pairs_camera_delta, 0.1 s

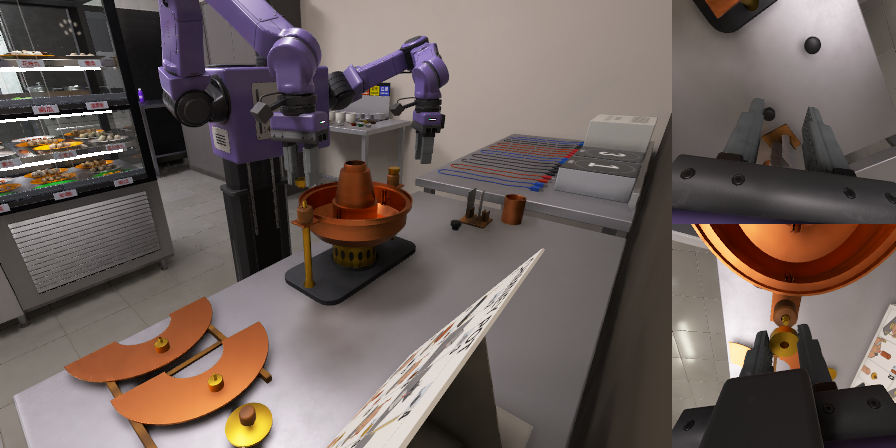R -65 -89 670, 2 91 41, 90 16 -40, 28. L 242 -186 963, 2 91 42, -8 -41 91, 40. Base. Camera 455, -2 -91 -41

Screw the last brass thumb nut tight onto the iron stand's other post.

R: position x=+1 y=+8 z=+4 rotation rx=+0.0 ry=+0.2 rz=+0.1 grip=-28 | L: position x=+0 y=+0 z=+0 | base forward=+0 left=+0 turn_left=+0.0
